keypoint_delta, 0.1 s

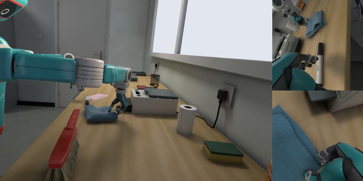R -71 253 660, -57 79 -22, 73 62 29, 12, tips 10 15 82, 10 46 83, 4 29 48, -7 27 43, -14 26 39. L -305 225 895, 0 100 0, -83 0 56, 63, tips 10 8 81, 14 -68 82, 3 -70 83, -9 -70 81, -18 -67 68. Camera 287, 2 22 97, 100 -9 0

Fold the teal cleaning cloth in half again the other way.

R500500500504504502495496498t499504500i500495500m500500500r500500500l500500500 L500500500t500499500i500499500m500500500r500500500l500500500
